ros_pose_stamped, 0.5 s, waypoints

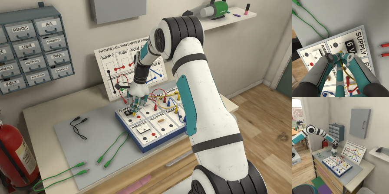R 649 -108 105, -7 22 -97, 29 -93 -23, 1, tips 0 -9 148, 9 -3 148, 6 6 146, -6 6 147, -8 -3 147. Base. Camera -35 255 811, 66 -41 -63, -52 -85 1
pose: {position: {x: 0.6488, y: -0.1084, z: 0.1051}, orientation: {x: -0.982, y: -0.148, z: 0.016, w: 0.114}}
gripper: {position: 0.0012}
thumb: {thumb_x: 0.0000, thumb_y: -0.0086, thumb_z: 0.1478}
index: {index_x: 0.0086, index_y: -0.0034, index_z: 0.1479}
middle: {middle_x: 0.0061, middle_y: 0.0063, middle_z: 0.1465}
ring: {ring_x: -0.0063, ring_y: 0.0056, ring_z: 0.1468}
little: {little_x: -0.0078, little_y: -0.0033, little_z: 0.1473}
base: {forward: 0.0000, left: 0.0000, turn_left: 0.000}

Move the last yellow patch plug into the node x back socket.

pose: {position: {x: 0.6435, y: -0.1000, z: 0.1035}, orientation: {x: -0.989, y: -0.149, z: 0.003, w: 0.017}}
gripper: {position: 0.0000}
thumb: {thumb_x: 0.0000, thumb_y: 0.0031, thumb_z: 0.1365}
index: {index_x: 0.0010, index_y: 0.0002, index_z: 0.1408}
middle: {middle_x: -0.0057, middle_y: -0.0026, middle_z: 0.1383}
ring: {ring_x: 0.0062, ring_y: 0.0005, ring_z: 0.1390}
little: {little_x: -0.0003, little_y: 0.0016, little_z: 0.1407}
base: {forward: 0.0002, left: 0.0000, turn_left: 0.000}
